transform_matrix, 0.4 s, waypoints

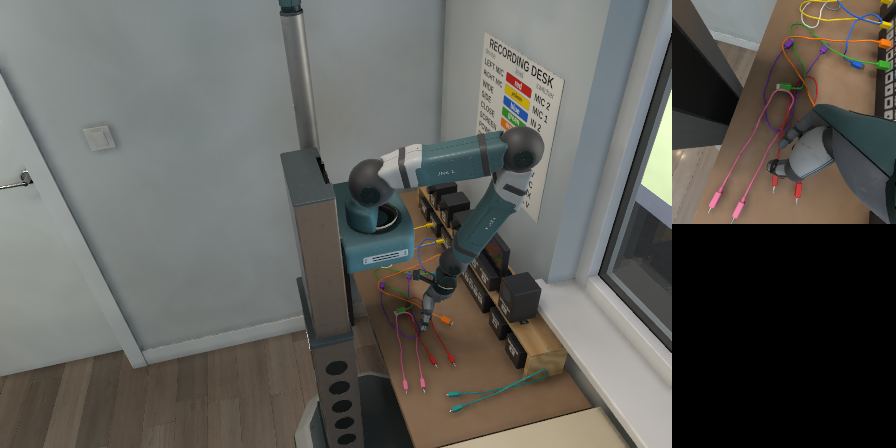R 170 -73 93, -44 -48 -76, 19 77 -60, 12, tips 15 28 125, 15 66 126, 7 44 75. Base. Camera -178 -996 1219, 11 79 -60, 97 -21 -9
matrix: -0.876 0.193 -0.443 0.170 0.413 0.775 -0.479 -0.073 0.251 -0.602 -0.758 0.093; gripper: 0.012; thumb: 0.015 0.028 0.125; index: 0.015 0.066 0.126; middle: 0.007 0.044 0.075
base: 0.000 0.000 0.000

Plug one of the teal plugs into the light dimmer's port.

matrix: -0.671 0.252 -0.697 0.158 0.438 0.894 -0.098 -0.167 0.599 -0.371 -0.710 0.091; thumb: 0.015 0.029 0.125; middle: 0.006 0.043 0.074
